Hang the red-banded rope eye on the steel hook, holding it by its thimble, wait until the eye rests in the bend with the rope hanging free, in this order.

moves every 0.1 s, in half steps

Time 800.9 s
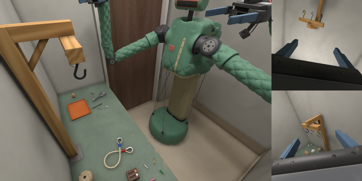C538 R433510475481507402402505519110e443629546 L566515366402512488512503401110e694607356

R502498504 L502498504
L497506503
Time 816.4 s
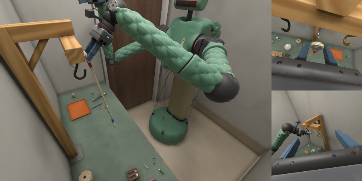C538 R432510475481507402402505519110e442629547 L449554377440571464448500585043e585570350

L487500493503500497500
L487500493
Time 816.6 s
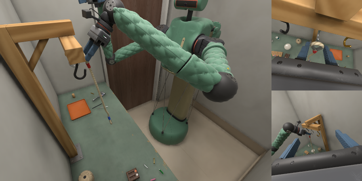C538 R432510475481507402402505519110e442629547 L448554376441572464448500585043e584570351

L487502493501500499500
L486500492
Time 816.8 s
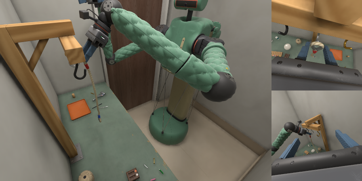C538 R432510475481507402402505519110e443629547 L445555375441573465448500585043e583570351

L486500492
L487500491
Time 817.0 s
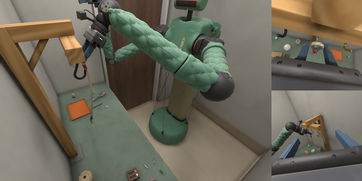C538 R432510475481507402402505519110e442629547 L444555374442573465448500585043e582570352

L488504492
L488508492
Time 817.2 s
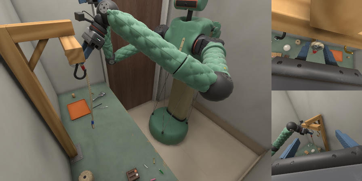C538 R432510475481507402402505519110e442629547 L442556373441573465448500585043e581570352

L488512492
L490514493496500504500
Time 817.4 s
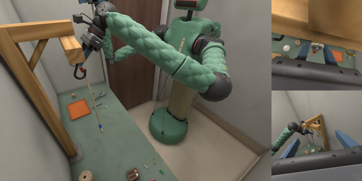C538 R432510475481507402402505519110e442629547 L440558372441573464448500585043e580571352

L493514496495500509500
L497514497492500512500
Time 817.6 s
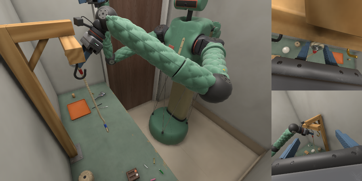C538 R432510475481507402402505519110e442629547 L440559371440570463448500585043e581572352

L497514497493500513500
L497512497493500513500
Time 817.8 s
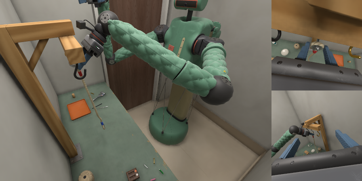C538 R432510476481507402402505519110e442629547 L439561371436566461448500585043e582574351

L497510497493500510500
L497508497493500510500
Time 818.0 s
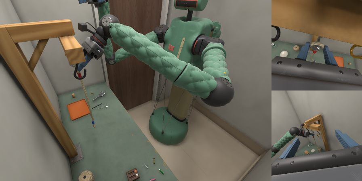C538 R432510475481507402402505519110e442629547 L438563370434563459448500585043e583576351

Re504510496 L497504500495500511500e496528502
L500500500496500507500
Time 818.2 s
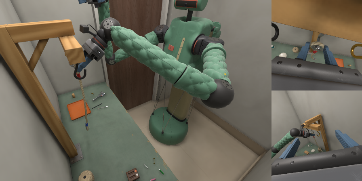C538 R432510475481507402402505519110e442629546 L438563370431559458448500585043e584578351

hold
hold
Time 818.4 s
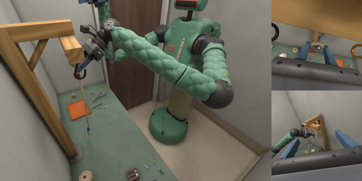C538 R432510475481507402402505519110e442629546 L438563370431559458448500585043e584579351

hold
hold
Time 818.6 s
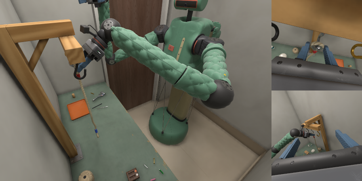C538 R432510475481507402402505519110e442629546 L438563370431559458448500585043e584579351

L501496501500500500529
hold
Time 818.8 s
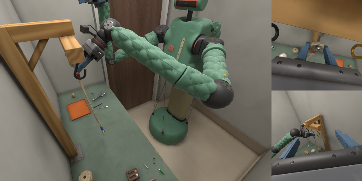C538 R432510475481507402402505519110e442629546 L438563370431559458448500585044e584579351

hold
hold
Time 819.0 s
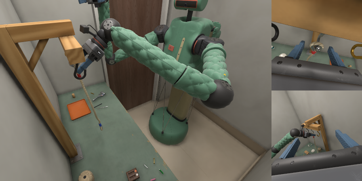C538 R432510475481507402402505519110e442629546 L438563370431559458448500585072e584579351

L504496501
hold
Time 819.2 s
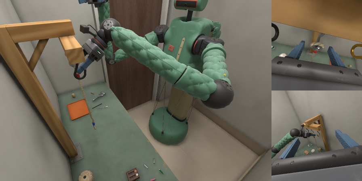C538 R432510475481507402402505519110e442629546 L438563370431559458448500585072e584579351

L506496503
L514494508
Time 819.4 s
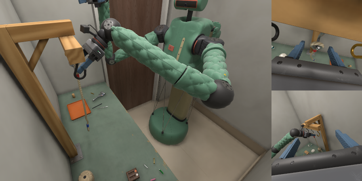C538 R432510475481507402402505519110e442629546 L438563370431559458448500585072e584579351

L527492515
L545488525
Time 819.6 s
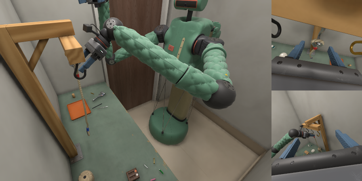C538 R432510475481507402402505519110e442629546 L441563372431559458448500585072e586578350

L561486535
L574488544
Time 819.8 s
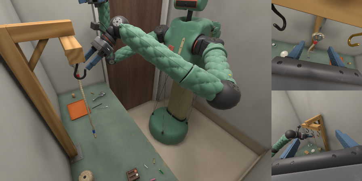C538 R432510475481507402402505519110e442629546 L448561376431559458448500585072e589578349

L581490548
L577494547
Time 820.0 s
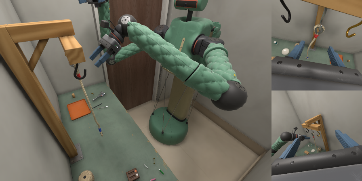C538 R433510476481507402402505519110e442629546 L454561380431559458448500585072e594578347

L566496540500500500500
L549498532e515512495
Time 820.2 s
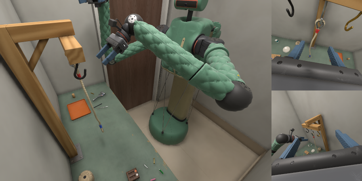C538 R433510475481507402402505519110e442629546 L463561385431558458448500585072e597577346

L535498522e508514497
L517498511
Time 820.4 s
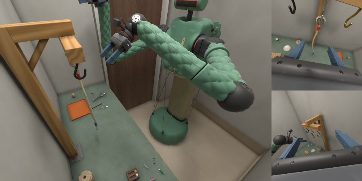C538 R433510475481507402402505519110e443629546 L465561387431558458448500585072e599578345

hold
hold
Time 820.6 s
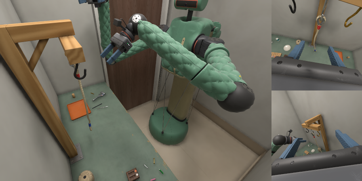C538 R432510475481507402402505519110e443629546 L466561387431559458448500585072e599578345

hold
hold
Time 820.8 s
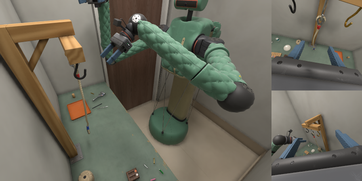C538 R432510475482507402402505519110e443629546 L466561387431559458448500585072e599578345

hold
L502496504
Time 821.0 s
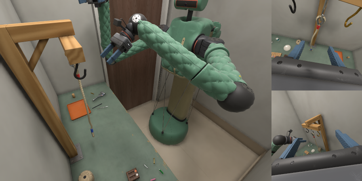C538 R433510475481507402402505519110e443629546 L466561387431559458448500585072e599578345

hold
hold
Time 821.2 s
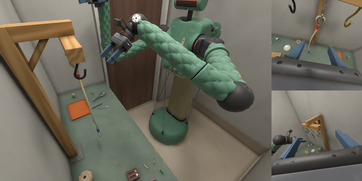C538 R433510475481507402402505519110e443629546 L465561387431559458448500585072e599578345

hold
hold
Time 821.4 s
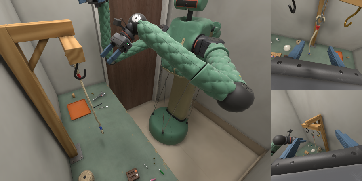C538 R432510475481507402402505519110e443629546 L465561387431559458448500585072e599578345

hold
hold
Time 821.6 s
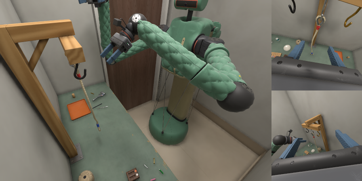C538 R432510475481507402402505519110e443629546 L465561387431559458448500585072e599578345

hold
hold
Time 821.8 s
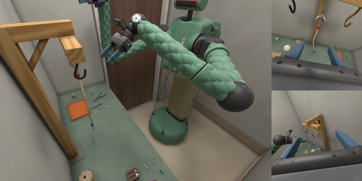C538 R433510475481507402402505519110e443629546 L465561387431559458448500585072e599578345

hold
hold
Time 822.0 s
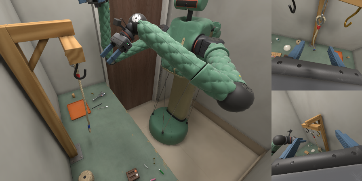C538 R432510475481507402402505519110e443629546 L465561387431559458448500585072e599578345

hold
hold
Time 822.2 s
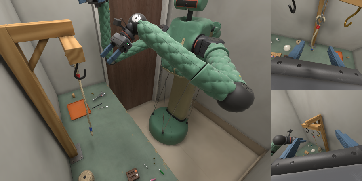C538 R432510475481507402402505519110e443629546 L465561387431559458448500585072e599578345

hold
hold
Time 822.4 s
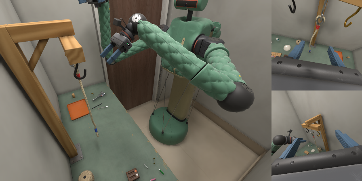C538 R432510475481507402402505519110e443629546 L465561387431559458448500585072e599578345

hold
hold
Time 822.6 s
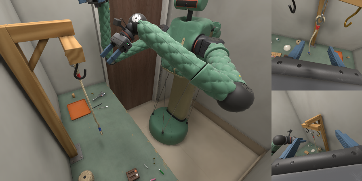C538 R432510475481507402402505519110e443629546 L465561387431559458448500585072e599578345

hold
hold
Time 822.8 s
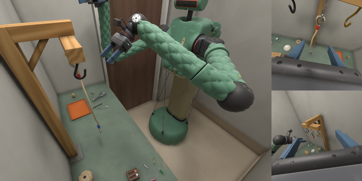C538 R432510475481507402402505519110e443629546 L465561387431559458448500585072e599578345

hold
hold
